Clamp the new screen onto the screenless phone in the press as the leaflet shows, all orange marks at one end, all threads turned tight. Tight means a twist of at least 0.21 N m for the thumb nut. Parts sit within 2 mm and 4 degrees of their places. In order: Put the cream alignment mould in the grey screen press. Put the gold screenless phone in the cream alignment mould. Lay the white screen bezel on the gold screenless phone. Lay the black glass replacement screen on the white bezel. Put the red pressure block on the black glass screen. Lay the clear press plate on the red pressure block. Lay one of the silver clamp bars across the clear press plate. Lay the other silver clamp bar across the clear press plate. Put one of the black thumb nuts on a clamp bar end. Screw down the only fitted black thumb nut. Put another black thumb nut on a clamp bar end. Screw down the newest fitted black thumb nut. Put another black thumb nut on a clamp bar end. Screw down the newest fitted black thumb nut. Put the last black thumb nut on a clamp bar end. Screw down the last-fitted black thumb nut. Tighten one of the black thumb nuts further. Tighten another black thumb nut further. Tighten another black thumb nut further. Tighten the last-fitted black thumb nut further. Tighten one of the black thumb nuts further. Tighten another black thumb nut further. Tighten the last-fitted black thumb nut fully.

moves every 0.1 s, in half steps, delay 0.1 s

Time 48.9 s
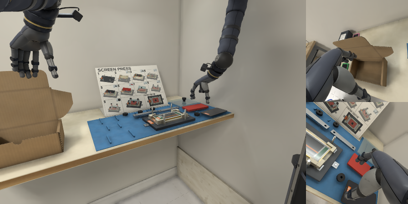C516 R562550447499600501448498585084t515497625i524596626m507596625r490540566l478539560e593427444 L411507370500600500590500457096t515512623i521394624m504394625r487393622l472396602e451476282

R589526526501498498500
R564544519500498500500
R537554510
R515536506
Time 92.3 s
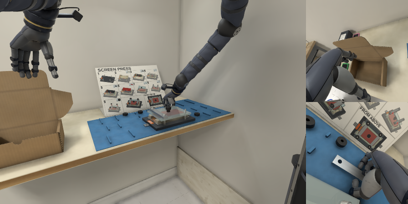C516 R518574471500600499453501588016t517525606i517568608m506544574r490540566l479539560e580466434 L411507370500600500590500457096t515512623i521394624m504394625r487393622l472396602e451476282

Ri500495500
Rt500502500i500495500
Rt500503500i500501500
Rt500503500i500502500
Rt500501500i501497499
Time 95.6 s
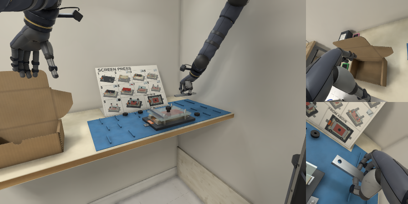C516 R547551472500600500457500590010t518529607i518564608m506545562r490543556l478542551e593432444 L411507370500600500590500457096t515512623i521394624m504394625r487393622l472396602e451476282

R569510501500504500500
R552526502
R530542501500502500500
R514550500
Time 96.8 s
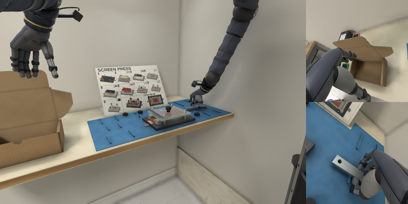C516 R558572472500600500459500591010t518529607i518564608m506545562r490543556l478542551e596451435 L411507370500600500590500457096t515512623i521394624m504394625r487393622l472396602e451476282

hold
Rt500508496i502490495
Rt500503499i501496499
Rt500499500i500501500
Rt500497500i500502500
Rt500496501i499504500
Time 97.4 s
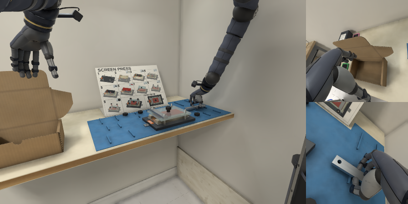C516 R558572472500600500459500591011t518528607i518565609m506545562r490543556l478542551e596450435 L411507370500600500590500457096t515512623i521394624m504394625r487393622l472396602e451476282

Rt499495501i499504499
Rt499492501i499509499m500499505r500498504l501498503
Rt499494500m500499506r500499503l500499503
Rt499497499m500501507r500498507l501498505
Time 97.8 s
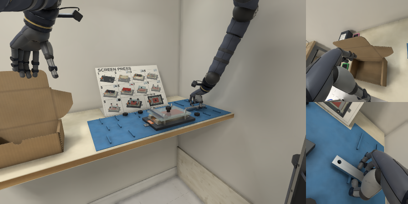C516 R558572472500600500459500591022t517521608i517572608m506544565r490542558l478541553e596450436 L411507370500600500590500457096t515512623i521394624m504394625r487393622l472396602e451476282

Ri500501500m500500506r500499504l500499503
Rt500500499m500499505r500500504
Rm500499504r500500502l500500502
Rr500500502
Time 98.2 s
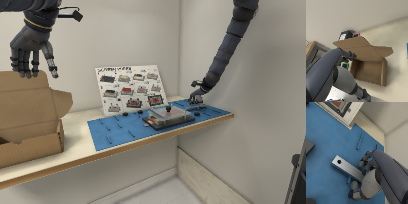C516 R558572472500600500459500591025t516519607i516575608m506543573r490541563l478539556e596450436 L411507370500600500590500457096t515512623i521394624m504394625r487393622l472396602e451476282

Rr500500502
Rr500500502l501500502
R500496500
R500470500r500499501
R500444500
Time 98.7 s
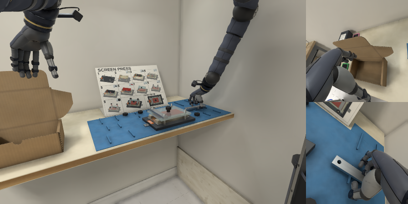C516 R558569472500600500459500591025t517519606i516574608m506543574r490541566l479539559e597448437 L411507370500600500590500457096t515512623i521394624m504394625r487393622l472396602e451476282

R500434500
R501440498
R500464500
hold
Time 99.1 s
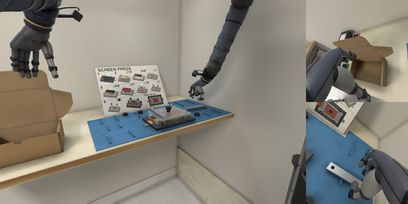C516 R558557472500600500459500591025t517519606i516574608m506543574r490540566l479539559e596435442 L411507370500600500590500457096t515512623i521394624m504394625r487393622l472396602e451476282

R500500500
hold
hold
Rt500498504i500503505m500500504
Rt502491512i501513514m499505522
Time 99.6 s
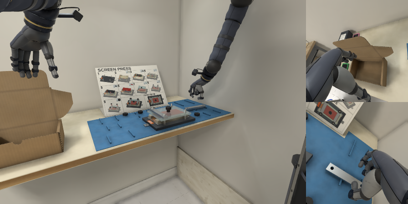C516 R558557472500600500459500591025t517519607i516575608m506543574r490540566l479539559e595435442 L411507370500600500590500457096t515512623i521394624m504394625r487393622l472396602e451476282

Rt501480517i502524516m498528544
Rt498473512i504526509m498552543
Rt500479505i506513503m499555526
Rt498489499i505505499m503537506
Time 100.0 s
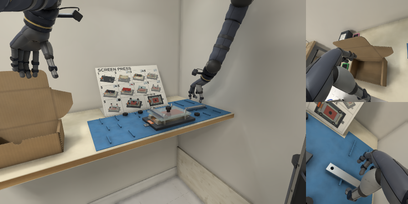C516 R558557472500600500459500591082t516495624i519603625m504581623r490540566l479539559e595435442 L411507370500600500590500457096t515512623i521394624m504394625r487393622l472396602e451476282

Rt499496499i503501500m502516500
hold
Ri501503499
R500502500t499511501i500494500m500494500
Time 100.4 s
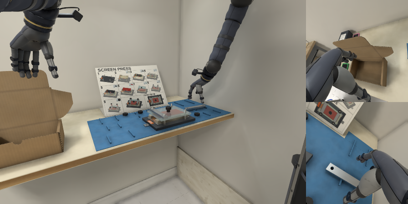C516 R558557472500600500459500591096t516488623i523605625m506606625r490540566l479539559e595435442 L411507370500600500590500457096t515512623i521394624m504394625r487393622l472396602e451476282

R498510499t499517501i500488501m500488500
R498514499t500515501i500487500m500488500
Rt500512500i500488500m500488500
Rt500514500i500488500m500488500
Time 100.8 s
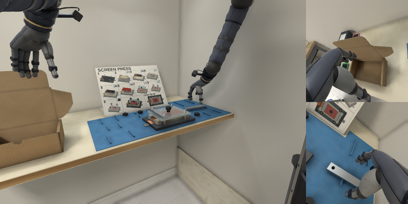C516 R558559472500600500459500591074t515504624i523591625m506594625r490540566l479539559e596437441 L411507370500600500590500457096t515512623i521394624m504394625r487393622l472396602e451476282

Rt500514500i500488500m500488500
Rt500510500i500488500m500488500
Rt500502500i500495500m500489500
Rt500502500i500495500m500495500
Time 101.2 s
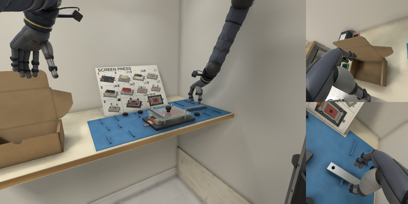C516 R558559472500600500459500591044t515519624i523576625m506579625r490540566l479539559e596437441 L411507370500600500590500457096t515512623i521394624m504394625r487393622l472396602e451476282

Rt500500499i500499500
Rt501511498i500493499m500496499r500500498l500500499
R500508500t500502500i500499500m500498500r500500499l500499500
R499530497t501510499i500494499m500494499r500500498l500500499e498530492
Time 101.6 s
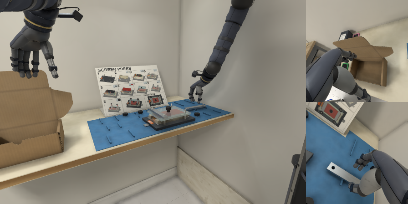C516 R558559472500600500459500591034t515524623i523571625m506573625r490540565l479539559e596438441 L411507370500600500590500457096t515512623i521394624m504394625r487393622l472396602e451476282

R499542497500502500500t499496501i500502500m500501500r500500501l500500501
R499540497
R501528498
R500512500t500497500
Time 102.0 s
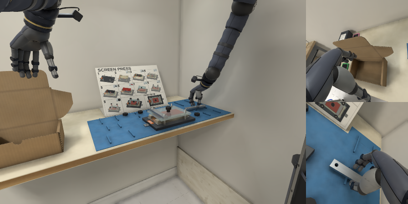C516 R558568472500600499460501592036t515522624i523572625m506573625r490540566l478539560e596446438 L411507370500600500590500457096t515512623i521394624m504394625r487393622l472396602e451476282

hold
hold
hold
Rt500505500i500496500m500496500
hold
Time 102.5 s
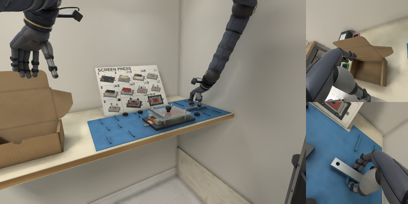C516 R558568472500600500460500592038t515520624i523573625m506574625r490540566l478539560e596447438 L411507370500600500590500457096t515512623i521394624m504394625r487393622l472396602e451476282

Rm500496500
Rt500504500i500501500m500496500
Rm500496500
Rt500503500m500496500
